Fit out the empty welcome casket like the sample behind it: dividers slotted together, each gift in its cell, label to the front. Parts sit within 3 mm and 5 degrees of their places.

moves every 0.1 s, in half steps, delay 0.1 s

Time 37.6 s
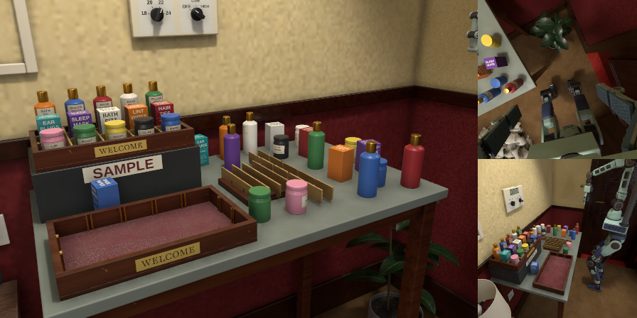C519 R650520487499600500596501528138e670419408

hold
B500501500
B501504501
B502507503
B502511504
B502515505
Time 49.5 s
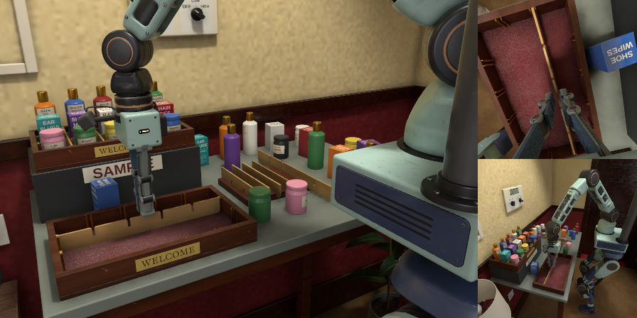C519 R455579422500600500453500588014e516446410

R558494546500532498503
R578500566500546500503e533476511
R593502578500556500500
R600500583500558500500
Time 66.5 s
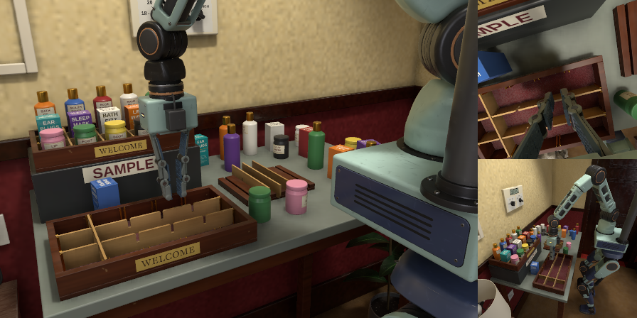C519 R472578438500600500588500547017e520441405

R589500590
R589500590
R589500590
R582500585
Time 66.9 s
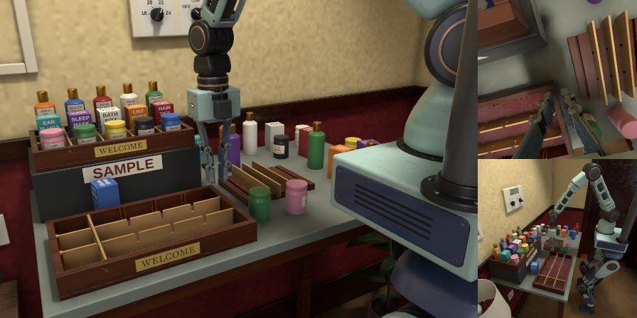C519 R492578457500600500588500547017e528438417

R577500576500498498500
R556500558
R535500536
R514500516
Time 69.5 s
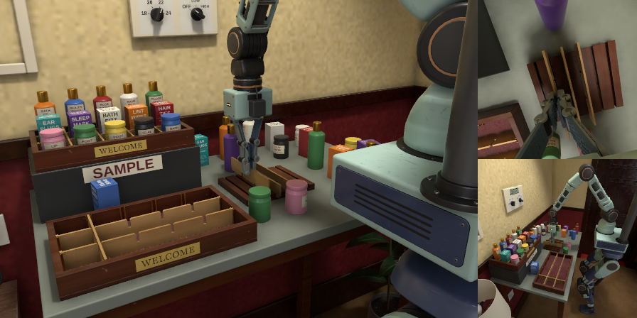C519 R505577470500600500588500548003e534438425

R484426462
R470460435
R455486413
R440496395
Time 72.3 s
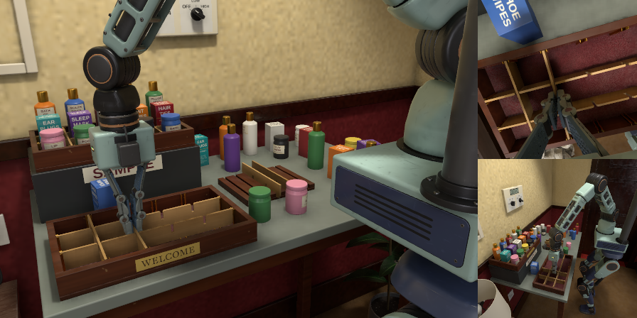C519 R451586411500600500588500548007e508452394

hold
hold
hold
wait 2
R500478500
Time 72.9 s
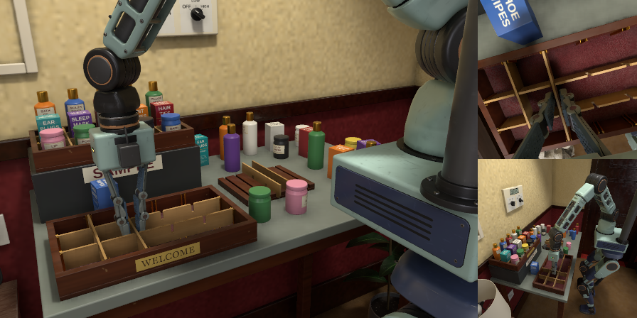C519 R451587411500600500588500548014e507452394

R500458500
R504456502
R509468509e517480492
R529482531e520480504
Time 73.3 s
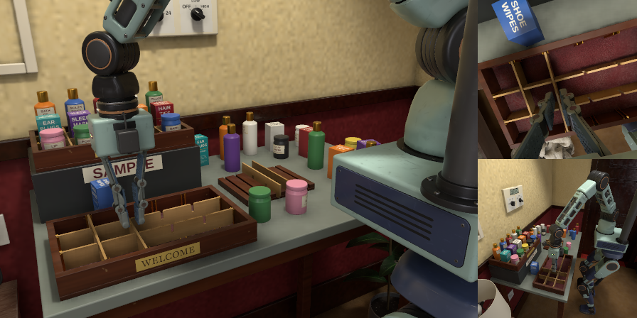C519 R451579412500600500588500548014e512447393

R551494553500500500503e524478525
R572500578500500500503e530476541
R585500589e535474550
R593500596e539476554
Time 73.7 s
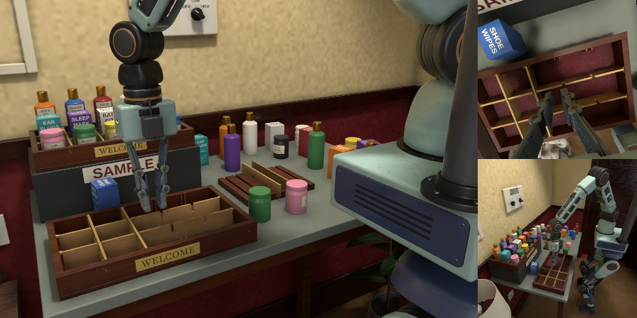C519 R464578425500600500588500548017e518442401

R595500596
R593502596
R595502598
R593500596
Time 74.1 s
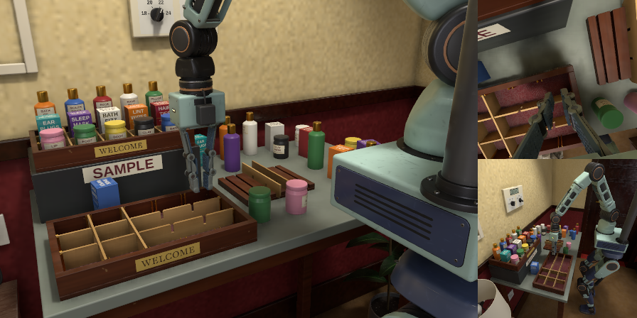C519 R485578446499600500588501548017e527438414

R591500596
R589500594
R580500585
R560500562
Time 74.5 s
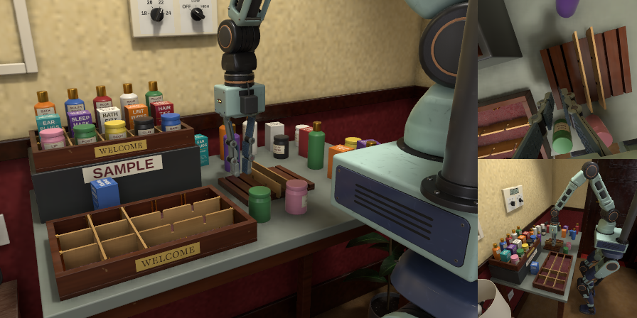C519 R505578467499600500588501548017e536437426

R536500538
R514500518
hold
hold
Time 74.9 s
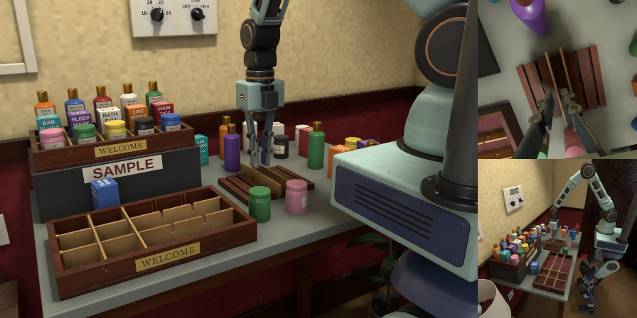C519 R512578475500600500588500548017e538438429

hold
R500516500
R498534498
R498542500
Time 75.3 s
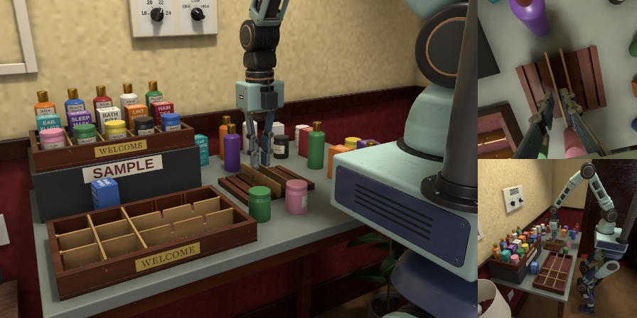C519 R512580474500600500588500548017e536440430

R500538500
R500522500
hold
hold
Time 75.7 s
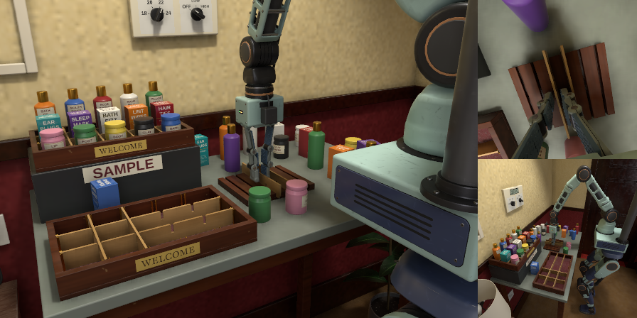C519 R512587474500600500588500548017e534443433

R500500500500500500483
hold
hold
hold
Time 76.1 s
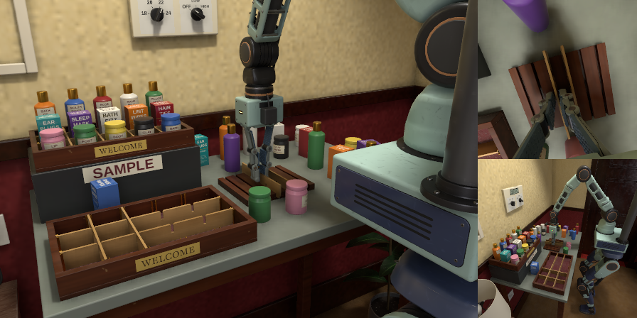C519 R512587474500600500588500548004e534443433

hold
hold
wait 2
R500478500
R498454498
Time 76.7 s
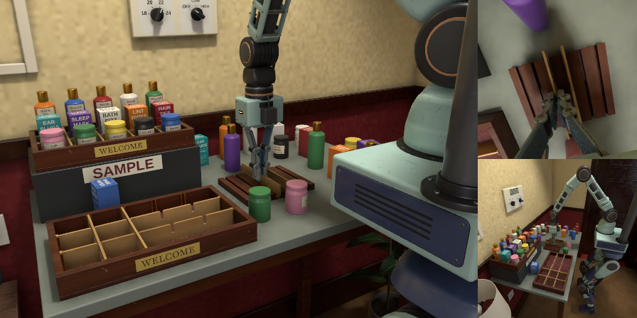C519 R512586474500600500588500548003e535441432

R491426487
R479412472
R457432445
R439466425
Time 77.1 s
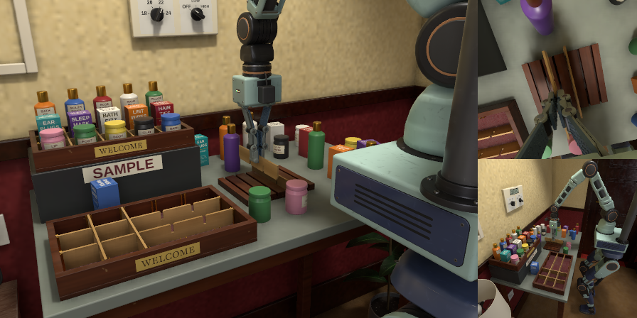C519 R508570470499600500588500548003e540433420

R426488414
R421498408
R421500408
R421500408
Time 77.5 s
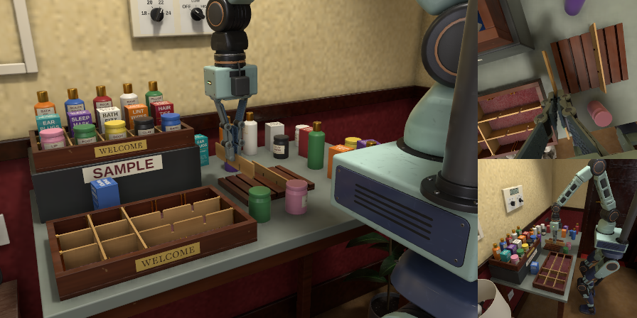C519 R492567451500600500588499548003e535432410

R423500408
R423504408
R425514410
R432528419
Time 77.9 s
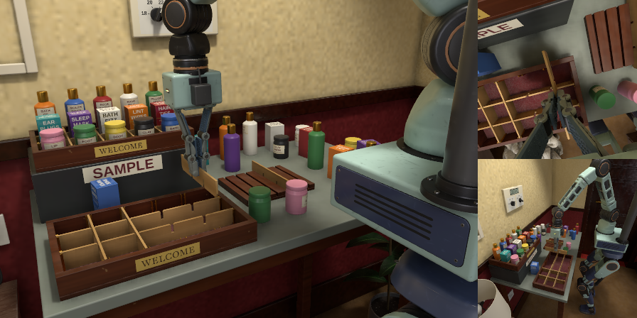C519 R475568430501600500588499548003e527435402

R452534441
R470532463500500502500
R486518482
R496506496
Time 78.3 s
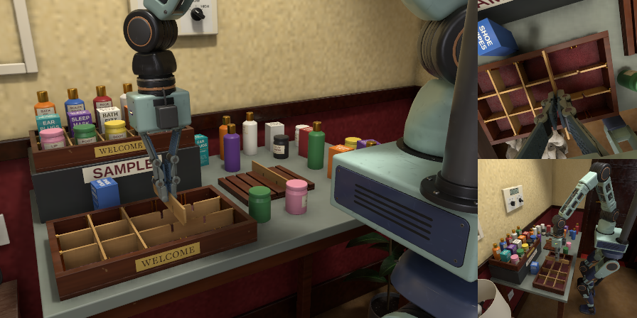C519 R465575419501600500588499548003e520440398

hold
hold
hold
hold
R500504500
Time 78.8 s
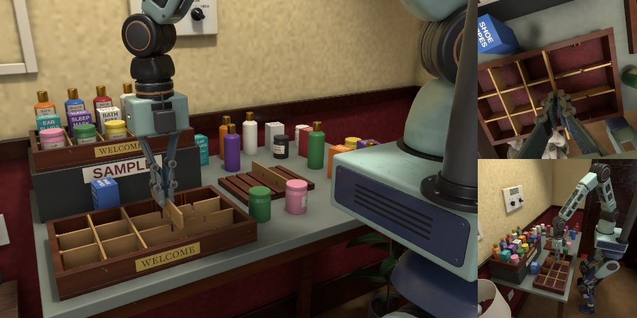C519 R465575419500600500588500548003e520440398

R500512500500502500500
R500528500
R500542500
R500546500e474524499
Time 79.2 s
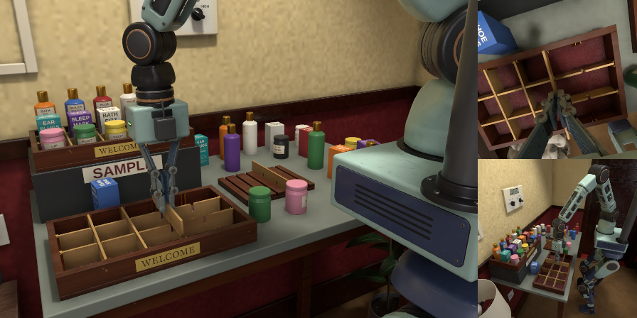C519 R465581419500600500588500547003e517443399

R500538500
R500522500
R500510500500500500510
R500504500500500500508
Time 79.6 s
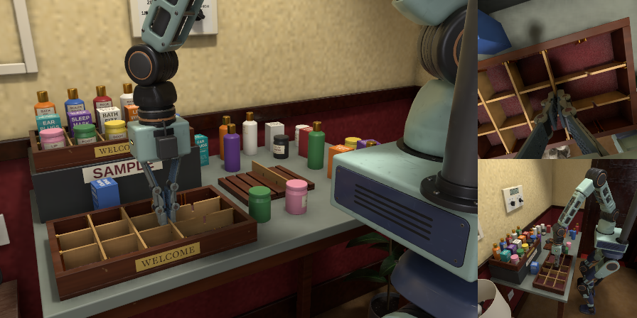C519 R465586419500600500588500547005e513446399

hold
hold
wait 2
R500488500
R500476500
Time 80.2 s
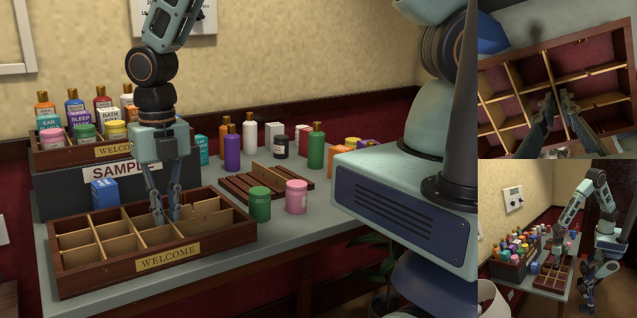C519 R465586419500600500588500547014e514445399

R500464500
R502460502
R513470513
R527486529500500500503
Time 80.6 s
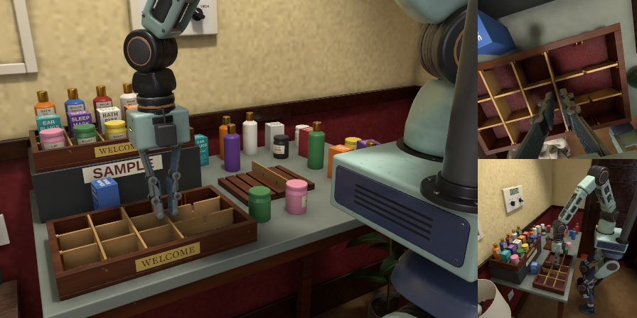C519 R465579419500600500588500547014e518441398

R548496557500500500503
R570498582
R583500593
R587500595
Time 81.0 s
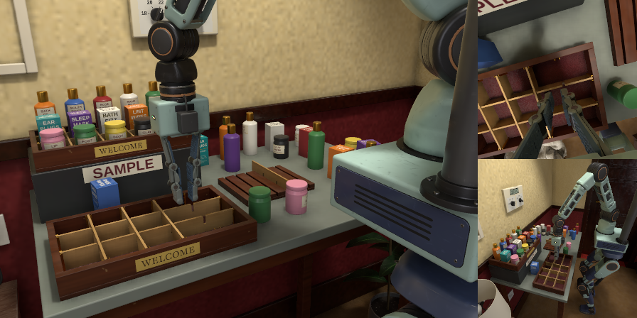C519 R478577433500600500588500547017e525437408

R589500596
R591502598500498498500
R590502600
R586500599
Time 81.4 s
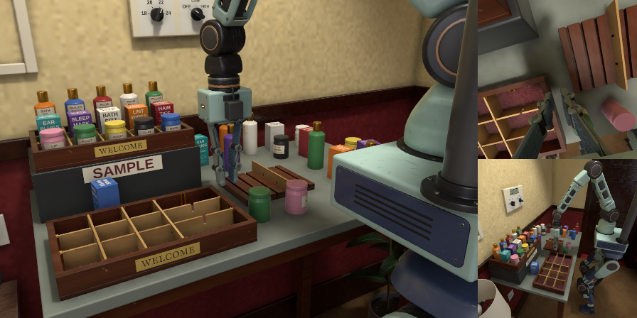C519 R498578455500600500588500548017e534436420

R585498595
R578500586
R558500564
R534500540
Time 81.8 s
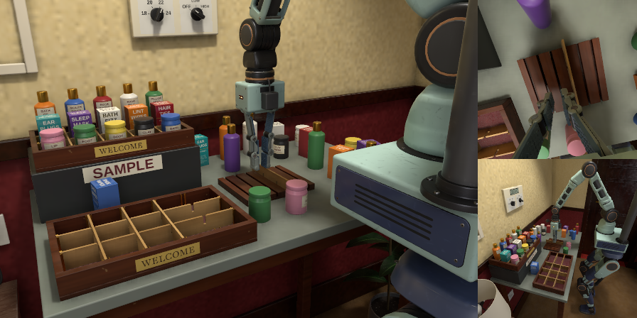C519 R515578474500600500588500548017e542437430

R514500518
hold
R500500500
hold
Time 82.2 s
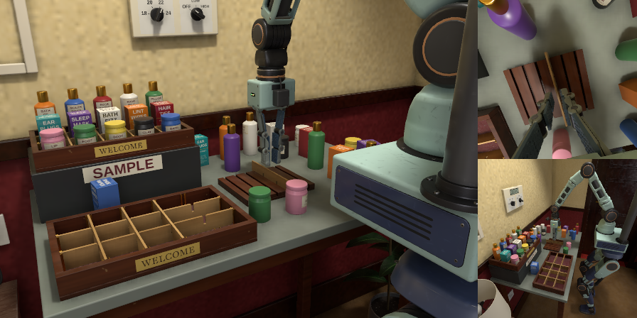C519 R518578478500600500588500548017e542437431

R500502500
R500508500
R498516500
R498530500
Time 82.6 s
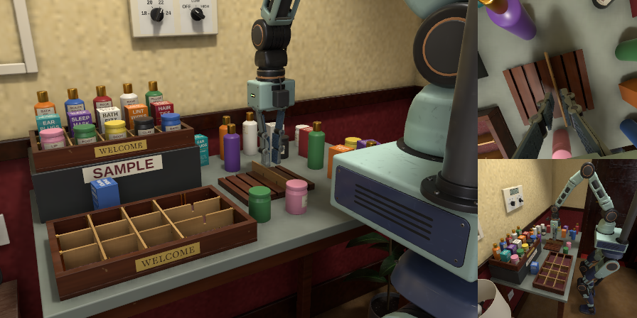C519 R518579478500600500588500548017e542438432

R500538500
R500534500
R500520500
R500510498
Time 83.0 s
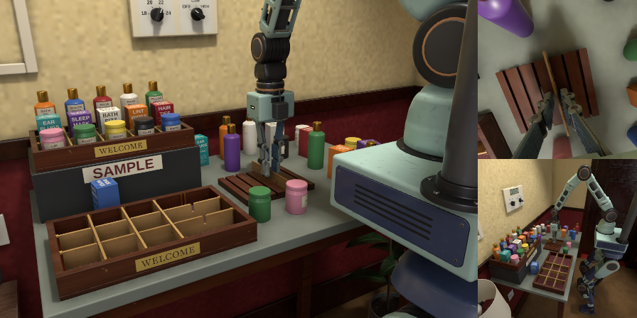C519 R518586478501600500588499548017e539442436

hold
hold
R500498500500498500483
hold
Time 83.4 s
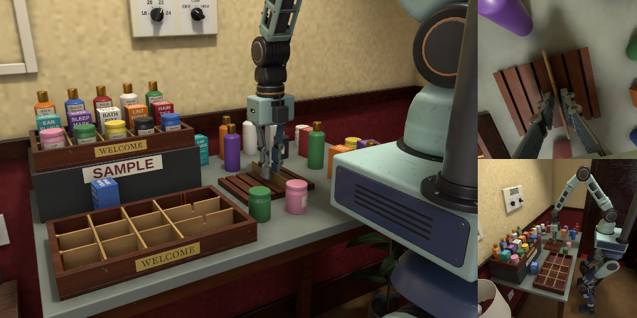C519 R518587478500600500588500548017e539442436

R500500500
hold
hold
hold
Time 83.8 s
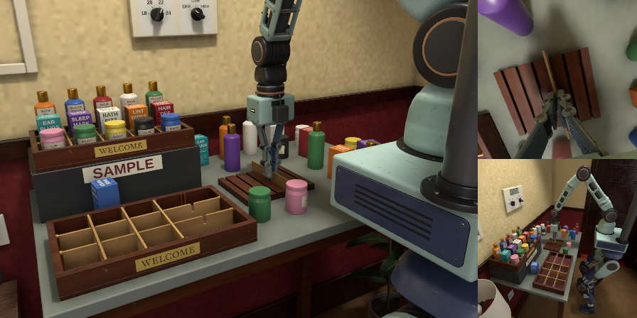C519 R518586478500600500588500548003e539442436

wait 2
R500480500
R498454498
R489422487
R477406470
